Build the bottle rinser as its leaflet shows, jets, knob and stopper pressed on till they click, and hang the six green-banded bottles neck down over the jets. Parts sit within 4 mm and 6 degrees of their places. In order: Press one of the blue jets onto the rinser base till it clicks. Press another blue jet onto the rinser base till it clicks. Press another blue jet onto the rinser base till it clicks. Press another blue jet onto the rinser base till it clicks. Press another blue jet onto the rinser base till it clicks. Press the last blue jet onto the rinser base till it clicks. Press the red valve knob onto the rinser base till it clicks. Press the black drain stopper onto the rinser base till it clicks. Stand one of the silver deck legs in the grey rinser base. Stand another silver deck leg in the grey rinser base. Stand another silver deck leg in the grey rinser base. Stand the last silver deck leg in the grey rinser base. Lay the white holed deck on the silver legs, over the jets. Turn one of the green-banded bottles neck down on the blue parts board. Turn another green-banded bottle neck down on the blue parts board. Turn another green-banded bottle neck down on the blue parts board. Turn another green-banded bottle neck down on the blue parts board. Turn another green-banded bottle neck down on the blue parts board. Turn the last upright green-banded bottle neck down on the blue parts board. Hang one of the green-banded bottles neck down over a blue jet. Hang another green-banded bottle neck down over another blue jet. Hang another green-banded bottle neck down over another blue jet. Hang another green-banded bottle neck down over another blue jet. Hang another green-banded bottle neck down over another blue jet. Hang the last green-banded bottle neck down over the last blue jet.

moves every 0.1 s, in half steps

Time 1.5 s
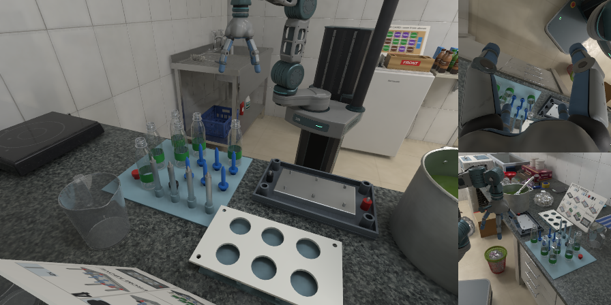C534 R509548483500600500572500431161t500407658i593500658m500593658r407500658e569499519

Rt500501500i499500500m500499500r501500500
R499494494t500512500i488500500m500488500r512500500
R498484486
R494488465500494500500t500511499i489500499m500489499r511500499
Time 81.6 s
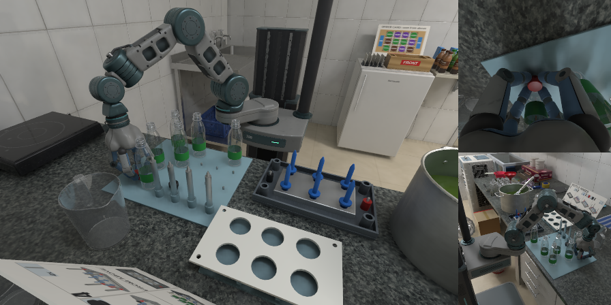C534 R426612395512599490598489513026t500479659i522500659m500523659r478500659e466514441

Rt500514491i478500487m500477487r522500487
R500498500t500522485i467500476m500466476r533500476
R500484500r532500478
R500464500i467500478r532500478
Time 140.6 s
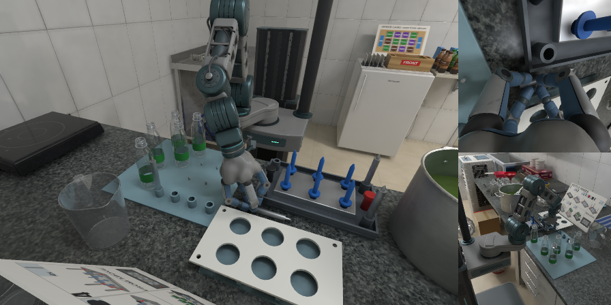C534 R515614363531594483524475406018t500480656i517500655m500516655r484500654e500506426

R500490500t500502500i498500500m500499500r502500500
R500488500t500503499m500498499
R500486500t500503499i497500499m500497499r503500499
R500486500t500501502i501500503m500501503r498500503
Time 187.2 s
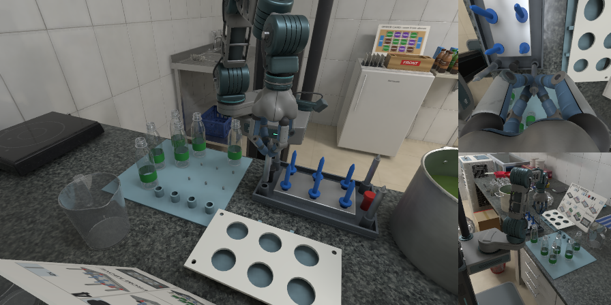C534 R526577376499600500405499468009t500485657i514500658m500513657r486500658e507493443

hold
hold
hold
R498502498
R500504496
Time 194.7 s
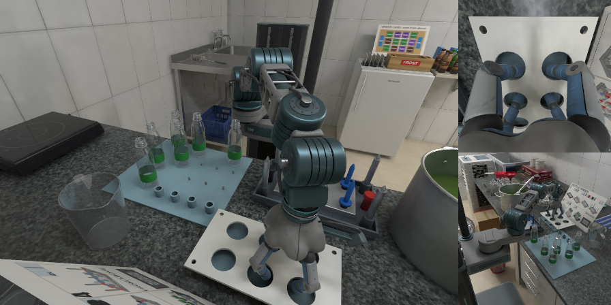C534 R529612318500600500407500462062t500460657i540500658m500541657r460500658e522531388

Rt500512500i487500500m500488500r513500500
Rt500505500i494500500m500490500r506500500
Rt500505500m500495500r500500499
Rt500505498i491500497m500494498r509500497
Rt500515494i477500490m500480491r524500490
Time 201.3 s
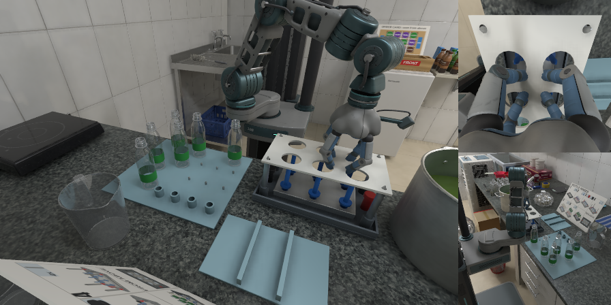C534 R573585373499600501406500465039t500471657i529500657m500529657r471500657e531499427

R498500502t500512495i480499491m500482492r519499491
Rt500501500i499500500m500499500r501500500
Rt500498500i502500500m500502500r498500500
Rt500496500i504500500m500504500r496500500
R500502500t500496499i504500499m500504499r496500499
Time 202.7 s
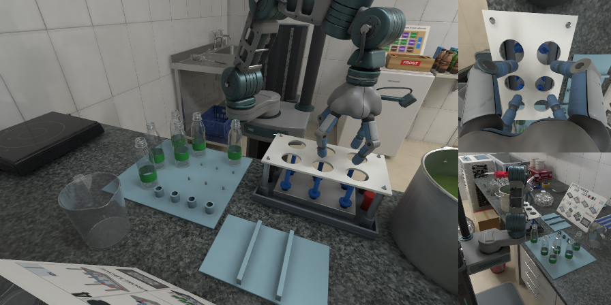C534 R567572372500600496409498458092t500444658i555500658m500555658r445500658e527496431

R413460480468448504500m500506500
R415470480467442508500
R425476483468442516500
R434478484466442522500
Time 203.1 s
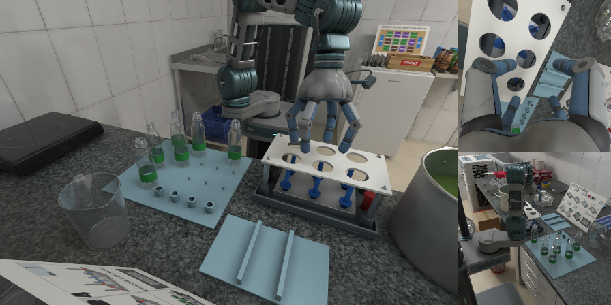C534 R550566367499596473434479428097t500442658i558500657m500558658r441500657e516492444

R438480486467442526500
R440482487469444530500
R444482487472446534500
R448482488475448539500
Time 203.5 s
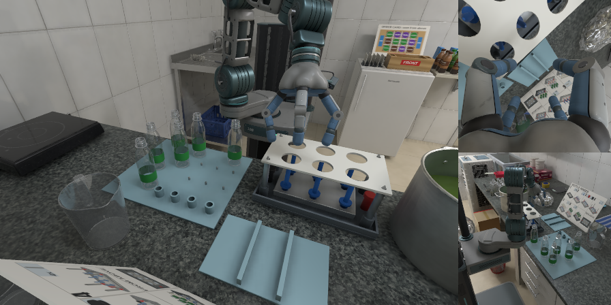C534 R538562364495587451475452416097t500442658i558500657m500558658r441500657e508490454

R450484488475452543500
R450486488475454545500
R450486490478456549500
R450484490480458551500
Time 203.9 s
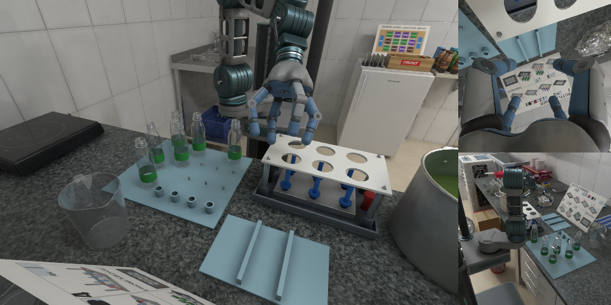C534 R527558361486574435522438425097t500442658i558500657m500558658r441500657e503490460

R452484488483460555500
R452486488483464557500
R454486488485466558500
R452486488487470560500
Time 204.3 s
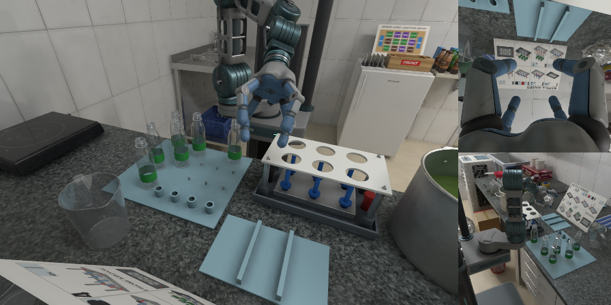C534 R517554358478559422564449443097t500442658i559500657m500558658r441500657e501490464

R452486488487474562500
R452486488490476564500
R452486488492478565500
R450486488494482567500
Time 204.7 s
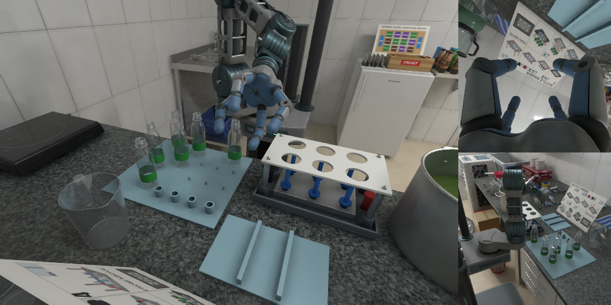C534 R506551355469541414590482459097t500442658i559500657m500558658r441500657e501490463

R448486486496486569500
R448484484496490569500e528508478
R446484485498494569500
R440482489498496567500
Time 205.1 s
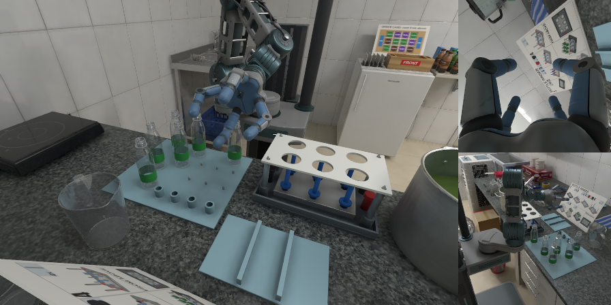C534 R494547352459522411589528466097t500442658i559500657m500558658r441500657e506491458

R443482483502498564500
R443484483503502558500e516516464
R446484487502506550500e512516466
R450484490501506540500
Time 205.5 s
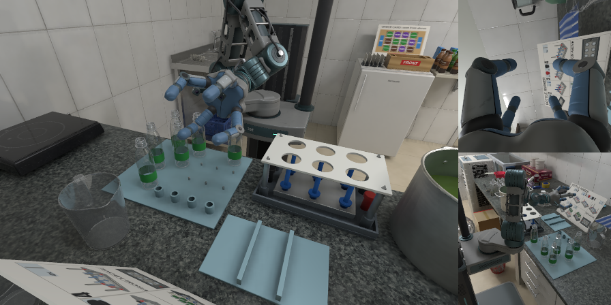C534 R483543349452506412571562466097t500442658i559500657m500558658r441500657e509494451

R460488489502506530500
R469492492500504520500
R479496495499502512500
R490500497500502504500
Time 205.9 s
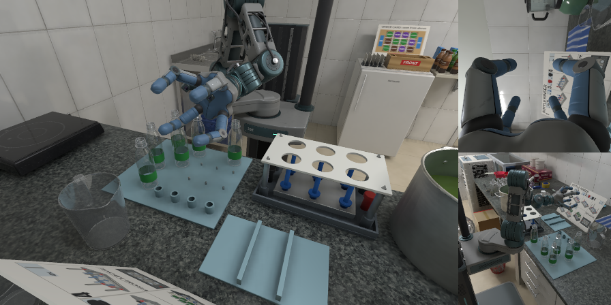C534 R477542347450500413561571465097t500442658i559500657m500558658r441500657e509496447

hold
hold
R500500500
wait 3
B497500500
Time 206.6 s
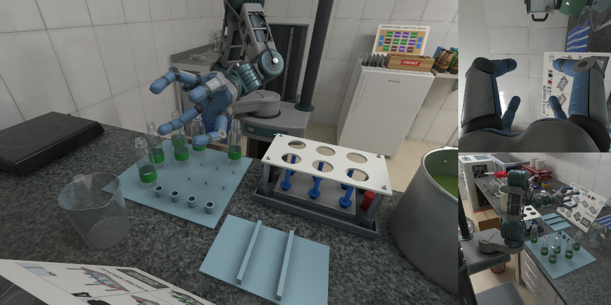C534 R477542347450500414561571465097t500442658i559500657m500558658r441500657e509496446

B490500500
B479500501
B468500501
B458500501
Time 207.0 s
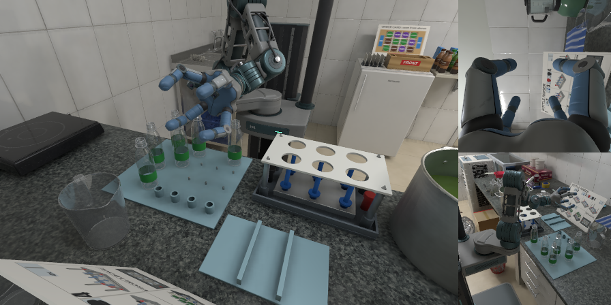C534 R480542355450500414561571465097t500442658i559500657m500558658r441500657e513496454

B450500502
B443500502
B438500502
B435500502
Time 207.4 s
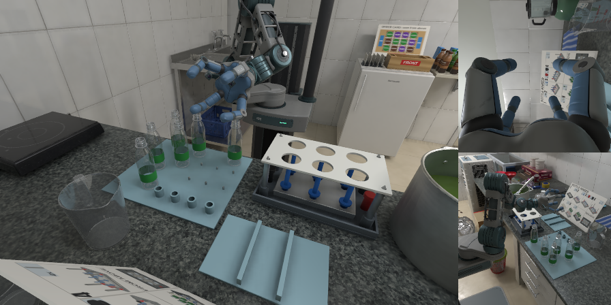C534 R490542377450500413561571465097t500442658i559500657m500558658r441500657e522496477

B434500502
B436500502
B439500502
B444500502
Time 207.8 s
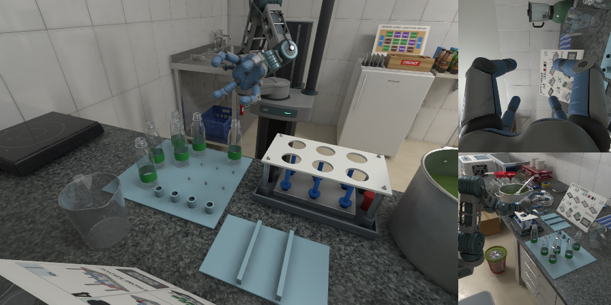C534 R502542403450500413561571465097t500442658i559500657m500558658r441500657e533496503

B451500502
B460500501
B470500501
B480500500
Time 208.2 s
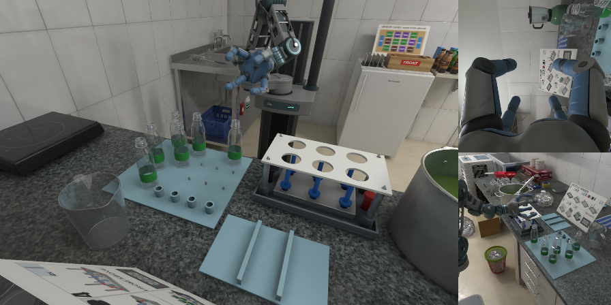C534 R509541420451500413561571466097t500442658i559500657m500558658r441500657e540496519

hold
hold
hold
hold
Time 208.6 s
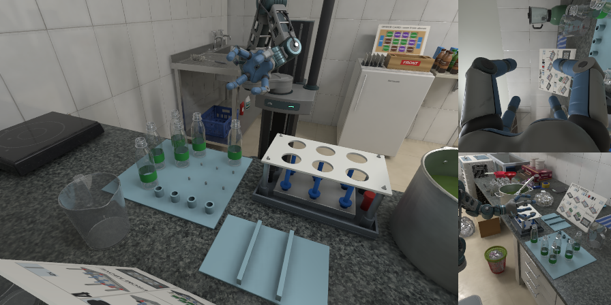C534 R510542422451500413561571466097t500442658i559500657m500558658r441500657e541496521

hold
hold
R503490508
R509482521
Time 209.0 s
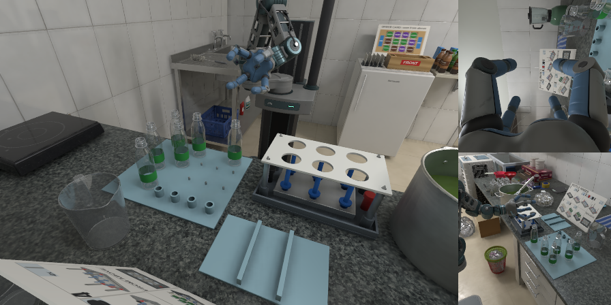C534 R510541422451500413561571466097t500442658i559500657m500558658r441500657e540495522

R515490538
R518504550e504504536
R517508542e508508529
R512506531e507508521
